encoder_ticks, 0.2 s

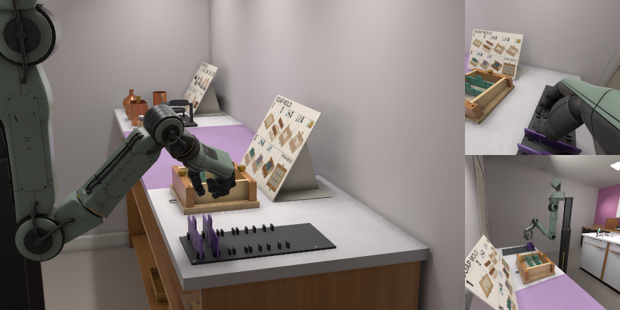R joints -39 -7 143 27 -97 19, 278 338 140, -35 36 -86, 73 68 -1, 13, tips 20 40 148, 31 72 150, 8 73 150, -13 48 79. Torso joints 686. Base. Camera 984 -833 559, -46 85 -24, 88 48 -1
1610,1974,3670,2352,949,2261,13,20,40,148,31,72,150,8,73,150,-13,48,79,686,0,0,2048

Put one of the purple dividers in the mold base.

1682,1951,3657,2395,961,2195,13,20,39,148,31,72,150,8,72,150,-14,49,79,686,0,0,2048
